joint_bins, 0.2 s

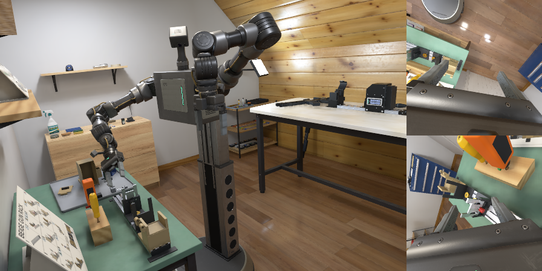R joints 70 23 -94 99 -28 -16 -56, 538 48 1031, 26 72 -64, 48 -68 -56, 76. L joints -4 123 9 119 -75 30 127, 353 514 1282, 0 0 -100, 0 100 0, 110. Torso joints 898. Base. Camera 990 1221 1527, -62 -74 -27, -74 66 -9

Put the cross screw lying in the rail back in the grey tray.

114 128 114 124 161 126 58 176 128 128 128 128 128 128 128 255 128 128 128 128
